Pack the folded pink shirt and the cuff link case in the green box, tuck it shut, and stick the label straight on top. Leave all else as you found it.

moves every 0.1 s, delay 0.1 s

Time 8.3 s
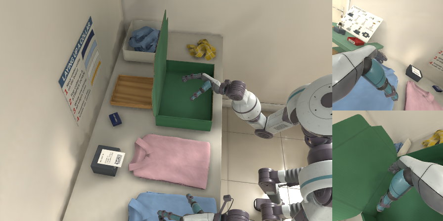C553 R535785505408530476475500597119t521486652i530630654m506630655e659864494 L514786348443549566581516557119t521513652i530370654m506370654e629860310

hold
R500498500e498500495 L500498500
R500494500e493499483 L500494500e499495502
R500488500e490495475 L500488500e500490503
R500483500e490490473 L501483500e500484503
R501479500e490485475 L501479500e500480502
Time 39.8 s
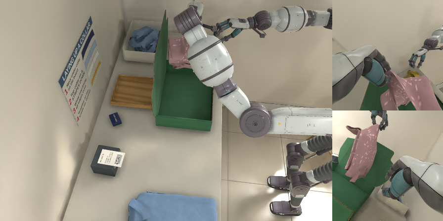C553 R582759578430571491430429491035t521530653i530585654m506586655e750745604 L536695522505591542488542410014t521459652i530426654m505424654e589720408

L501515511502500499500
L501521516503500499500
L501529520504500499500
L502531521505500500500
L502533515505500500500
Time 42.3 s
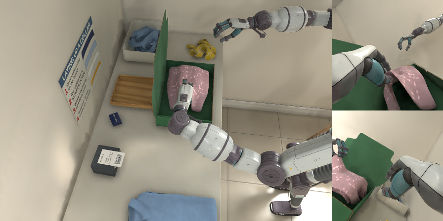C553 R582759578430571491430429491035t521530653i530585654m506586655e750745604 L531778489509567574491574434015t521462653i530427654m505426652e619781386

L498528490494501501500
L499522492494501501500
L499518494495500501500
L500514496496500500500
L499508497497500500500
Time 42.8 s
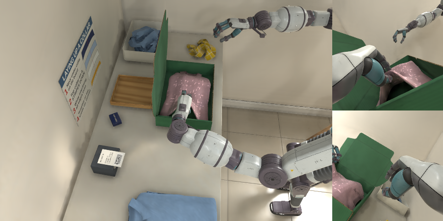C553 R582759578430571491430429491035t521530653i530585654m506586655e750745604 L530791484509573568490568428014t520461653i530427654m506425654e619781384

hold
hold
hold
hold
L500500498
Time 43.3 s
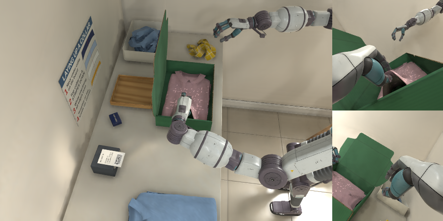C553 R582759578430571491430429491035t521530653i530585654m506586655e750745604 L530792484509575566490567426014t520460653i530427654m506425654e619781383

L500500495
L499500494t503483495m500506497
L499500495t502487497i499511496m500505498
L500500497t501495499i500504499m500501500
Lt499500500i500499500m500499500
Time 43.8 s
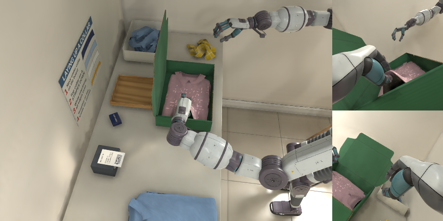C553 R582759578430571491430429491035t521530653i530585654m506586655e750745604 L530793481509574566490567426015t520461653i530427654m506425654e619781382

hold
Lt500500499i500499500m500499500
Lt500501500i500499500m500499500
Lt500503500i500497500m500497500
Lt501506500i500493500m500494500
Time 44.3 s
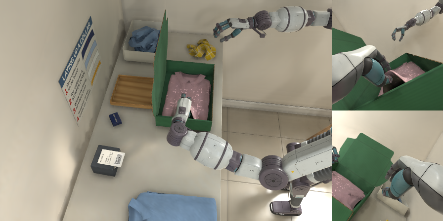C553 R582759578430571491430429491035t521530653i530585654m506586655e750745604 L530793481509574566490567426019t520463653i530424654m506422654e619781382

Lt501505500
Lt501502500
hold
hold
Li500499500
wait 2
L500497497
L499494494t501502500i499498500m500498501
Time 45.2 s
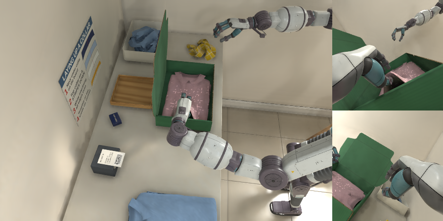C553 R582759578430571491430429491035t521530653i530585654m506586655e750745604 L530793481509574566490567426030t521467653i530417654m506417654e619781382

L498488489t501503500i499497500m500496501
L499483485t500502500i500499500m500498500e498496486
L500480479500497498500t500504500i500496500m500496500e502498480
L502481475501494496500t500501500i500499500m500499500e509504476
L506483472502491493500t500504500i500496500m500496500
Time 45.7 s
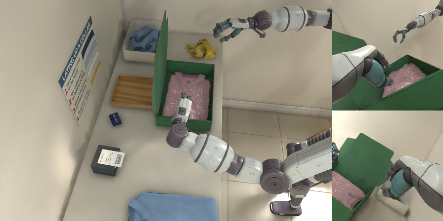C553 R582759578430571491430429491035t521530653i530585654m506586655e750745604 L530785473508574566494567426037t521471653i530413655m506413654e620780373

L509486470502488490500t500501500i500499500m500499500
L510486469503486488500t500504500i500496500m500496500
L508487469503485488500t500501500i500499500m500499500
L505490471503485489500t500504500i500496500m500496500
L501492472503485489500t500506500i500494500m500494500
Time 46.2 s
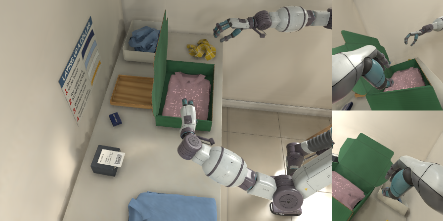C553 R582759578430571491430429491035t521530653i530585654m506586655e750745604 L533777457505570571524568431043t521474653i530410655m506410655e634787357

L497495474503485489500
L493498475503485489500
L490500477503485488500i500499500
L487502477503485488500
L486502479502485489500t500503500i500498500m500498500e510498483
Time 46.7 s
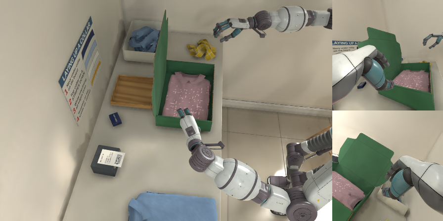C553 R582759578430571491430429491035t521530653i530585654m506586655e750745604 L530774444499566575556563445055t521479653i530404655m506404655e642789347

L485502478502485490500e509496482
L485502478502485489500
L486503478502485489500
L485502479503485489500
L484503479502485489500t500501500i500499500m500499500
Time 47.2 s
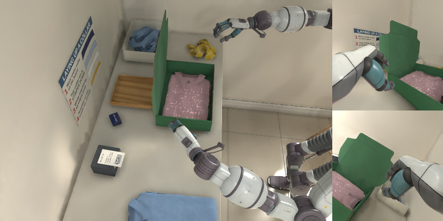C553 R582759578430571491430429491035t521530653i530585654m506586655e750745604 L521775432492564577580550466059t521482653i530402655m506402655e646787338

L482503481502485489500t500503500i500497500m500497500
L478503484502485490500
L470505490502486490500
L461505496501487490500
L452506502501487491500t501503500i500497500m500497500
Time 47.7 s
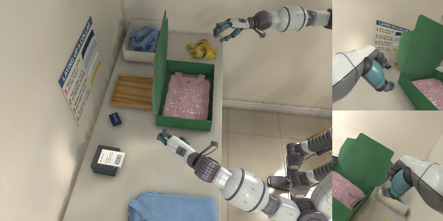C553 R582758578430571491430429491035t521530653i530585654m506586655e750745604 L508777424485562577594534491065t521485653i530400655m506399655e642785340

L447507507501487491500t501501500i500499500m500499500
L445508508501487491500t500504500i500496500m500496500
L445507508501487491500t500504500i500496500
L448507508501488492500m500497500
L454506508500489493500t500502500
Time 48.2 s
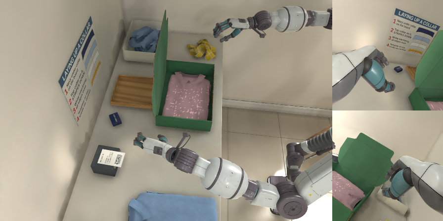C553 R582759578430571491430429491035t521530653i530585654m506586655e750745604 L480781427479562575598517513073t521489653i530395655m506395655e623778358

L466504506499492495500
L478502504499494497500
L490501502
hold
hold
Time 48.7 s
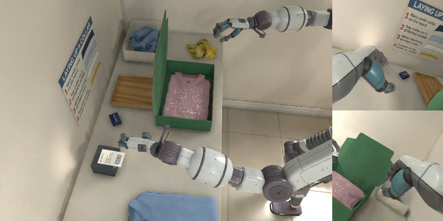C553 R582759578430571491430429491035t521530653i530585654m506586655e750745604 L467782429476564573597510523075t521490653i530394655m506395655e616773366

hold
hold
hold
B504500500
B516500500
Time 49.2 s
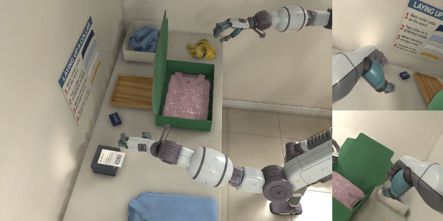C553 R582759578430571491430429491035t521530653i530585654m506586655e750745604 L467782429475564573597511523075t521490653i530394655m506395655e615773367

B531500500
B545500500
B554500500
B556500500
B550500500
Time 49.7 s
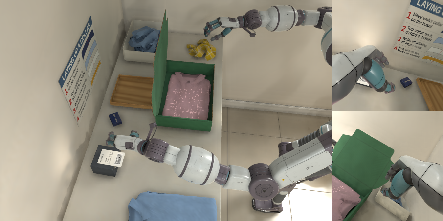C553 R561759581430571491430429491035t521530653i530585654m506586655e727745607 L446783432475564573597511524075t521490653i530394655m506395655e592773370

B539500500
B523500500
hold
hold
hold
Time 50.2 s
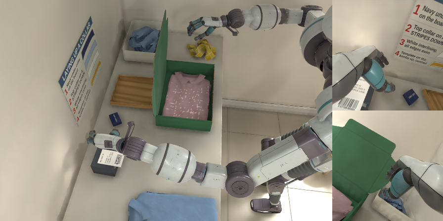C553 R546759583430571491430430491035t521530653i530585654m506586655e715745609 L432783434476564573597510523075t521490653i530394655m506395655e581773371

hold
hold
hold
hold
hold
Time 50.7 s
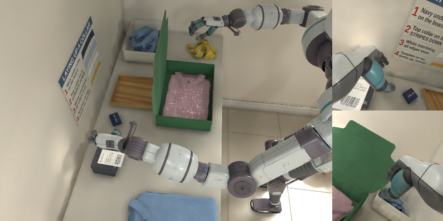C553 R547759583430571491430429491035t521530653i530585654m506586655e716745609 L432783433475564573597510523075t521490653i530394655m506395655e581773371

hold
hold
L500505506
L501509512
L503514521
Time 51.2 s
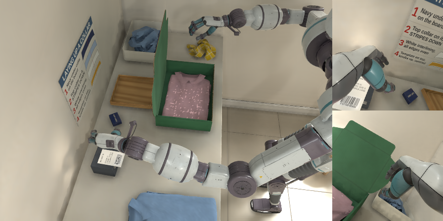C553 R547759583430571491430429491035t521530653i530585654m506586655e716745609 L433783435475564573597511523075t521490653i530394655m506395655e582774373

L503517527
L504521531
L503521531
L503521531500499500500
L504521531
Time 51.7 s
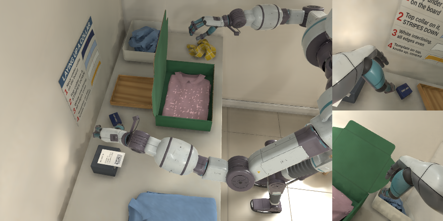C553 R547759583430571491430429491035t521530653i530585654m506586655e716745609 L435793450475564573597511523075t521490653i530394655m506395655e583778383

L504522531
L504521530
L503520530
L502520528t500498500i500502500m500501500
L500518524t500496500
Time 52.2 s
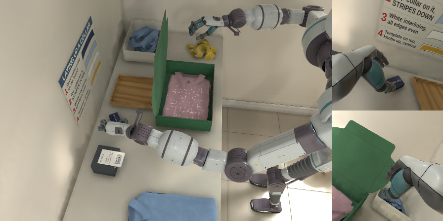C553 R547759583430571491430429491035t521530653i530585654m506586655e716745609 L437804466475564573597511524075t521490653i530394655m506395655e584780394

L499516519t500499500
L498516514t500499500
L497515513t500495500i500504500m500502500
L497512511t500499500i500501500
L498508508t500497500i500502500
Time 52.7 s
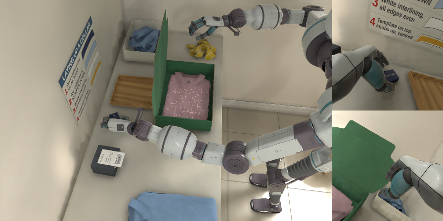C553 R547759583430571491430429491035t521530653i530585654m506586655e716745609 L436813475475564573597511524068t521486653i530398655m506396655e582779401

Lt500501500i500499500
Lt500501500
hold
Lt500499500i500502500m500502500
Lt500495500i500506500m500505500
Lt500492500i500509500m500509500
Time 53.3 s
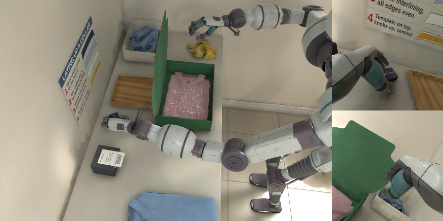C553 R547759583430571491430429491035t521530653i530585654m506586655e716745609 L436814476475564573597511524067t521485653i530398655m506398655e582779402

Lt500489500i500511500m500511500
Lt500489500i500510500m500511500
Lt500498500i500502500m500501500
Lt500494499i500504499m500501499
Lt501489497i500506498m500503498
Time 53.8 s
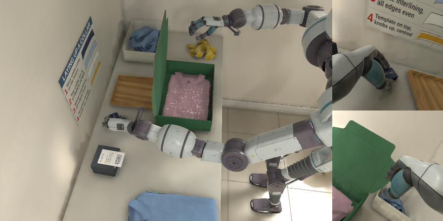C553 R547759583430571491430429491035t521530653i530585654m506586655e716745609 L436814476475564573597511524046t522476654i530410655m506408655e582779402

Lt501488498
Lt501488498i500508499m500508499
Lt500489498
hold
hold
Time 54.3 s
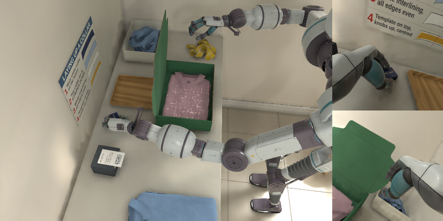C553 R547759583430571491430429491035t521530653i530585654m506586655e716745609 L436814476475564573597511524041t522472653i530413654m506409655e582779402

L501497496
L502492491
L504484483
L506476477
L508472470e506505470
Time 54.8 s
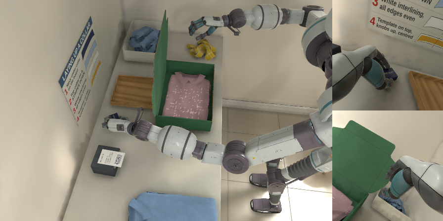C553 R547759583430571491430429491035t521530653i530585654m506586655e716745609 L437809471475564572596511524041t522473653i530413654m506409655e584781396

L508469467
L506467464
L505468462
L503466459
L501466458
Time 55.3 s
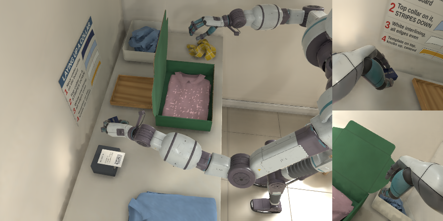C553 R547759583430571491430429491035t521530653i530585654m506586655e716745609 L440793453474564572596511524041t522473653i530413654m506409655e587781380

L500468459
L500472463
L500480474
L500487485
L500495494
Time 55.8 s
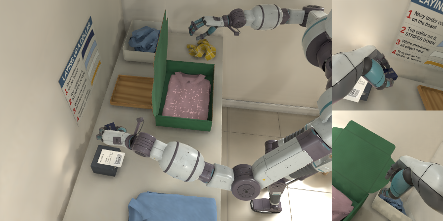C553 R547759583430571491430429491035t521530653i530585654m506586655e716745609 L440779435475564573596511524041t522473653i530413654m506409655e586778369

hold
L500500499
hold
hold
hold
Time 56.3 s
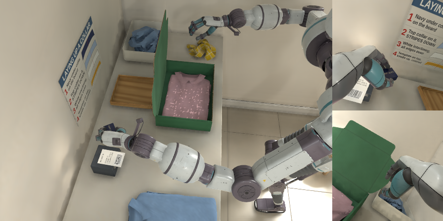C553 R547759583430571491430429491035t521530653i530585654m506586655e716745609 L440778433475564573596511524041t522473653i530413654m506409655e586777368

B496500500
B485500500
B469500500
B455501500
B446501500
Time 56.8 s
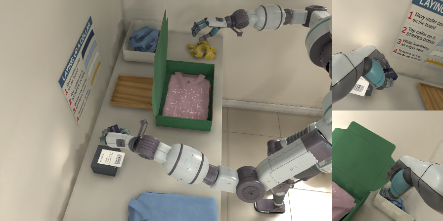C553 R557759581430571491429430491035t521530653i530585654m506586655e727745607 L450779432475564573597510524041t522473653i530413654m506409655e597777367

B444501499
B448501499
B458500500
B473500501
B489500500
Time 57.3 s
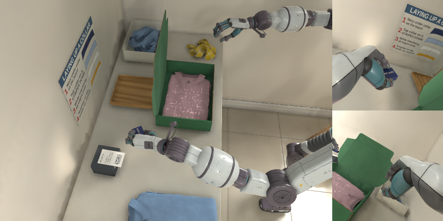C553 R584758578429570491430429491035t521530653i530585654m506586655e751745603 L477777428474564573596511524041t522473653i530413654m506409655e622778363

hold
Lt499489498m501508497
hold
hold
hold
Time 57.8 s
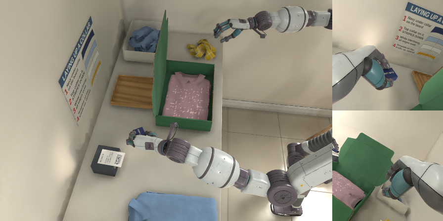C553 R583759578430571491430429491035t521530653i530585654m506586655e751745604 L476778429475564573597511524041t521473653i530414654m506409655e622777364

hold
hold
hold
hold
hold
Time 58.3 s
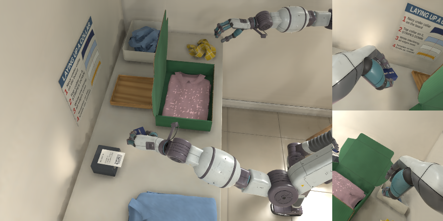C553 R583759578430571491430429491035t521530653i530585654m506586655e752745603 L476778429475564573597510524041t521473653i530414654m506409655e622777363

R497495494 L507500499
R491489486500501499500 L514501498500501500500
R485482478500502497500e476521496 L524503496500503500500
R481478471500503496500e467520497 L532502495500504500500
R479475468500503497500e461518498 L539504494500504500500
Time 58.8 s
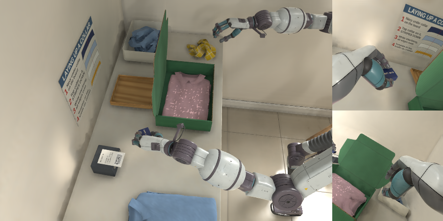C553 R578752569432573492427432493035t521530653i530585654m506586655e742753602 L485779427477564573597511521041t521473653i530414654m506409655e628782358

R480475469500502497500e458516498 L541503494500504500500
R480476470500502497500e456512498 L542504496500505499500
R480476470500502497500e453509497 L541502497501505500500
R480476469500502497500e450511493 L539502499501505500500
R479476469500503497500e443524482 L538505502500505499500
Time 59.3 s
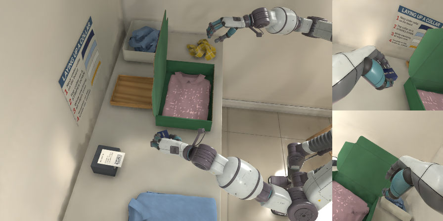C553 R567740553437577495423436496035t521530653i530585654m506586655e718760600 L507780425482564575598511515041t521473653i530414654m506409655e644789347

R478474468500503497500e434535468 L535503509500505499500
R477474465500503496500t500502500i500499500m500498500e430528466 L531504516500505499500
R475472463500503496500t500503499m500498499e430509473 L526503525500506500500
R475470462501503496500t500502500m500498500e431495478 L522501533501506500500
R474471462500503496500t499500500e431490476 L518502542501505499500
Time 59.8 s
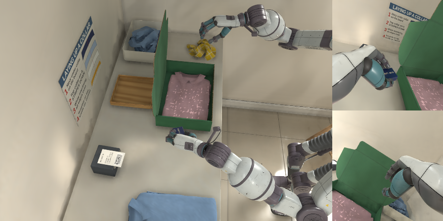C553 R554725534442581499418442500032t522532653i530585654m506584654e681768586 L523782436488564576599511506041t521473653i530414654m506409655e651793346

R474470461500503496500t500507499i500496499m500498499 L513501549500505500500
R474469460500503496500t500501500i500499500m500499500 L510501554500506500500
R473468460500503496500t500501500m500499500 L509500554500505500500t501489498i499507498m500507498
R473469460500503496500t501507498i500496499m500497499 L509501554500505500500
R474469460500502496500t500499500i500500501m500499500 L509500555500505500500
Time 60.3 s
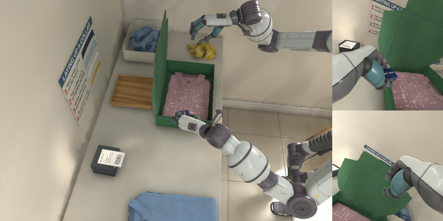C553 R540709514449586502414449506027t521535653i530583654m506582654e646758569 L529782464496564577599511497041t521473653i529414654m506410654e646797361

R474469460500503497500t500501500i500499500m500499500 L509501555500505500500
R474469461500503497500t500504500i500497500m500498500 L509501554500504500500
R474470461500503496500t500498501i501500500m500501500 L508505551501504500500
R473471462500503496500t500497501i500501501 L507508548501504500500
R472477467500502497500i500503501 L505516543e493498518
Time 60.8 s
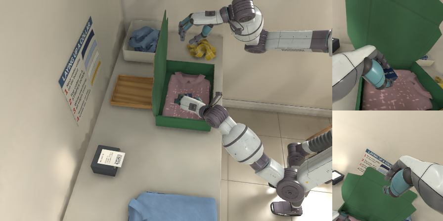C553 R526693493456590504411456510024t522536653i530581654m506581654e621741549 L534785492503564577599510488041t522473653i529414654m506410654e642798379

R472484475500502498500 L504524537500501500500e492496508
R470495486 L502531529e495498505
R469503495 L501533524e495497502
R468510502500500501500 L500532517e498499501
R468512505500500501500 L500527511
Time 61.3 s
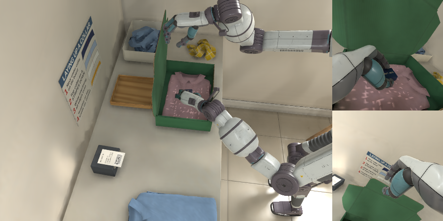C553 R510691486459591506410459512028t522534653i530583655m506582654e614732538 L536800507504564577599510487041t522473653i529414654m506410654e639796382

R468515506 L500522505
R469514505e499499498 L500516501
R476511504 L500511499
R485508504 L500507499t500491499i500505499m500505499
R493504503 Lt500497500i500502500m500502500
